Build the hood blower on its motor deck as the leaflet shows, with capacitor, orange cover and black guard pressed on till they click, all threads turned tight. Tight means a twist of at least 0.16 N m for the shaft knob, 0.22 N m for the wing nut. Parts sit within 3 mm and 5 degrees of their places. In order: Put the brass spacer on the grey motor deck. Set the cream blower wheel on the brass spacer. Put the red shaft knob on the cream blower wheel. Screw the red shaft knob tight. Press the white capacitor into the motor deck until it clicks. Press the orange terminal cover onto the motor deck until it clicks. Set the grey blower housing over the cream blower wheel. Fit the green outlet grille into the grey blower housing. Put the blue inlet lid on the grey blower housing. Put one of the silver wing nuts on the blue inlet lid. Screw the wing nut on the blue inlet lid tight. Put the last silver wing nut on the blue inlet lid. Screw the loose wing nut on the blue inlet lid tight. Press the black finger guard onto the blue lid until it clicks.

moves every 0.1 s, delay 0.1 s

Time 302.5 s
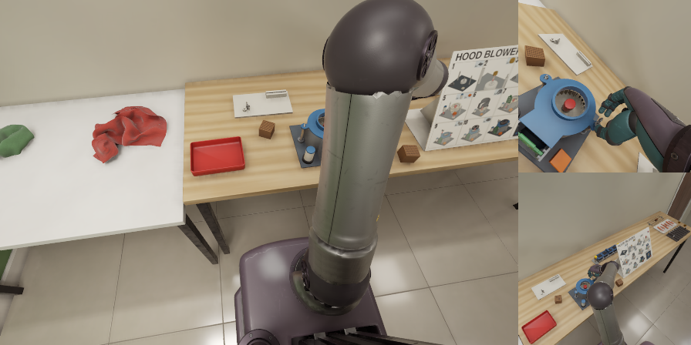C559 R576630384499600505455495589023t515528624i523565625m506566625r490540566l479539560e532536306

R504503496499435502500e536533545
R503506496499446502500e528531539
R502510496499463502500
R501514497499480501500m500499500
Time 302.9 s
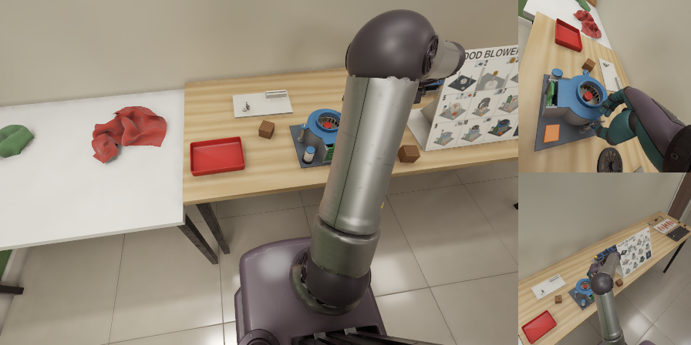C559 R576631383495600503408494539023t515528624i523565625m506566625r490540566l479539560e544545320

R501514497499492500500t500504500i500496500m500495500
R500512499
R500508499t500504500i500496500m500495500
Rt500503500i500496500m500495500
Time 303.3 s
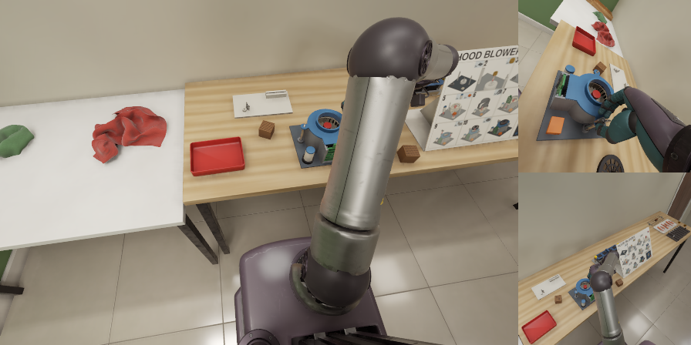C559 R577635382494600502404494528016t515531624i523562625m506562625r490540566l479539560e547549325

Rt500503500i500496500
Rt500503500m500499500
R500500499t501510497i499496498m499494497r500500499l500500499
Rt503528487i498488494m499485492r500500497l500500498
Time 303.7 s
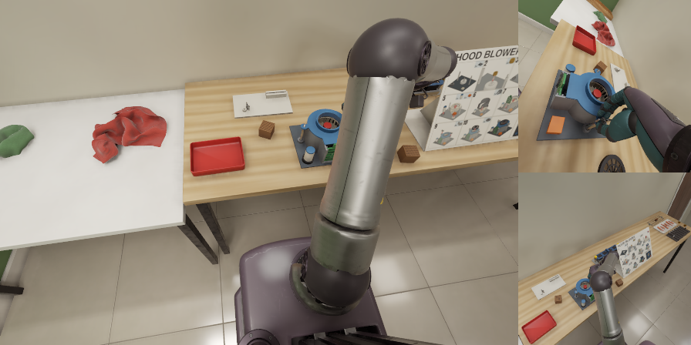C559 R577636382494600502404494528010t515534624i523558625m507559626r490540566l479539560e547550326

Rt505539478i497482491m498479488l501500497
Rt503532483i498489495m499481490r500500497
R498499499500507500500t503533482i498491496m497479488r500500497l501501497
R498499499500518500500t502531484i497492497m499480489r500500497
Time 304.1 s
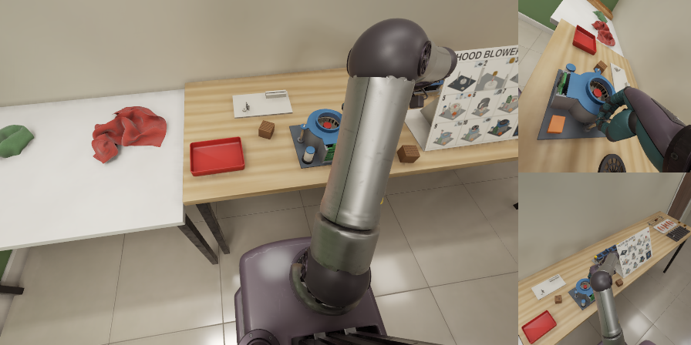C559 R577636382494600501404494528001t518539623i523551622m504558625r490540563l479539557e547550326

R498499500500536500500t500528486i498492497m501483491r500500497l500500498e483482481
R497499500500552500500t498521491i499496499m499487494r500500497l500500498
R497499500501563500500t496514495i500500501m499491496l500500498
R497499501501569500500t497513495i500502501m497491496r500501497l500501498e461471457
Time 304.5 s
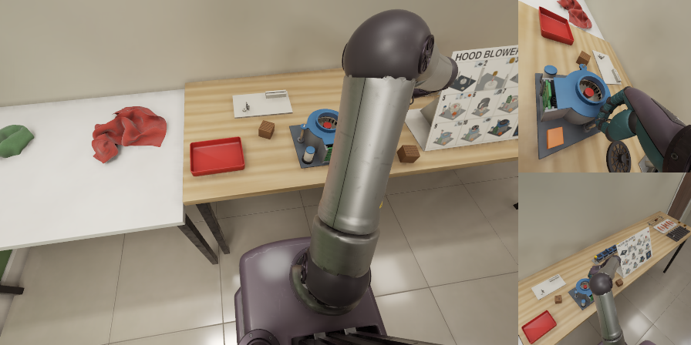C559 R576636383495600503423494564003t517537623i523551623m507558625r490540559l479540554e543545321

R497500502500571500500t497511496i500502500m499492496l500501498
R498500502500571500500t498510496i500503500
R499500502500567499500r500501499l500501499e457487466
R500500501500560499500t500518493i499496498m500490495r499502499
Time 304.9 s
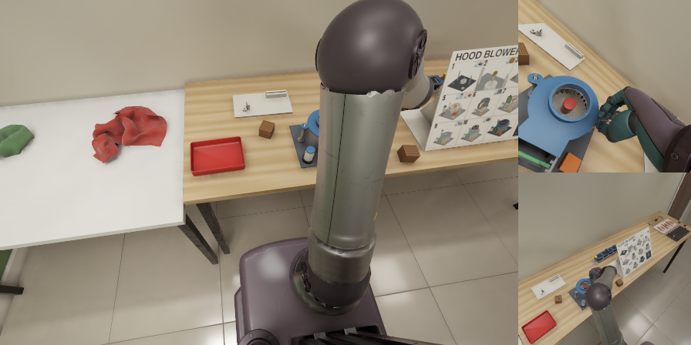C559 R576636384499600505492494600006t515535623i523554623m506558625r490541557l478541551e530536307

R500500501500554499500t502527488i498490496m499485492e438513499
R501500502501550499500t503532485i498488495m499481490
R501500502501548499500t503531485m499479489
R502499502501547498500e398581536
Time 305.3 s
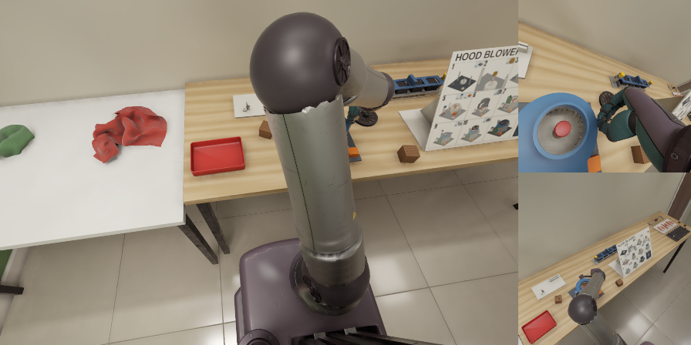C559 R576637384502600505551495586001t516539623i522552622m503558625r490542556l478541551e513538304

R502498502500548498500t501528486m502481490
R502498502500550498500t499525488i499493497m501484492
R502499501500552499500t498520491i499496498m500487493
R503499501500558499500t498516494i500499500m499488495e477597540
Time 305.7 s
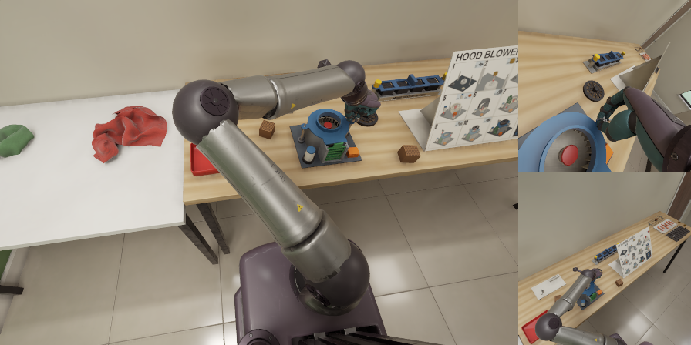C559 R577636384505600503588494547002t516538623i522551622m506559626r490543556l478541551e483565316

R504499501499563499500t498512495i500501500m500489495
R504499500499560499500t499510496m499489495
R504499499499550499500t500508497i500501500m499491496e523542535
R503498498499533499500t501504499m500497498e519522523
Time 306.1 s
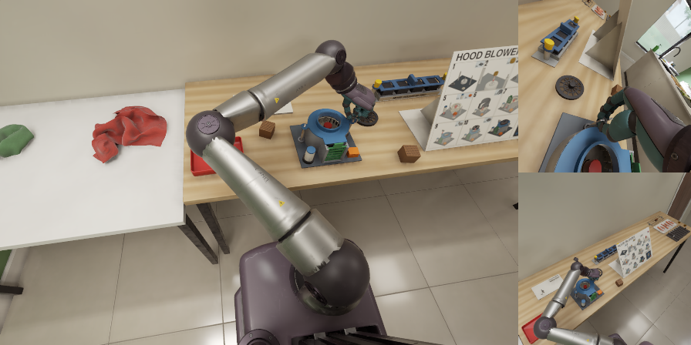C559 R577636385506600499598494483004t513537623i522552622m506560626r490543556l478541551e478593328

R502496498t501500500m501501500
R501492498t501498500i500503500m500503500
R501487498500501501500t501497500i500505501m500505500
R501485498500490501500t501493500i501511502m500506499r500498503l501498502
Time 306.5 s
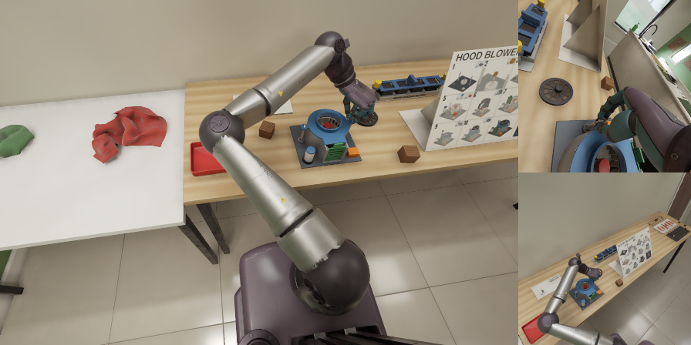C559 R577635384506600497593493463009t514534624i522553623m507563626r490543556l478541551e483598334

R500486499500477501500m500503499r500498506l501498505e488484485
R499490499500459500500t501496501i501507502r500498506l501498505
R498494499500445500500m500499500r500500503
R498497498500439500500i500502500r500500502l500500502
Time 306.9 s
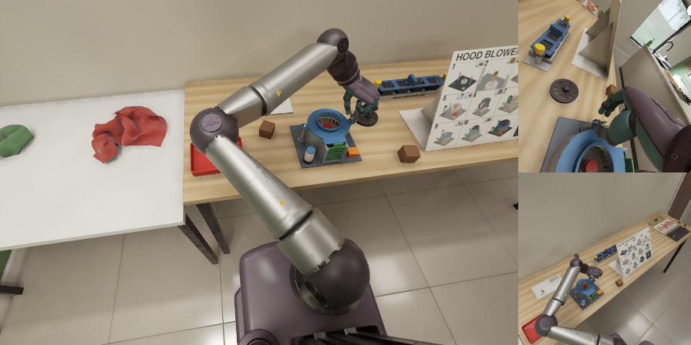C559 R577630384505600500600495499023t515528624i523565625m507567625r490540562l479539556e478588326

R499499497501439499500i500501500r500500502l500500502e510415455
R500500497501442499500r500500502
R500501497501446499500r500500502l500500502
R500501497500449499500r500500502
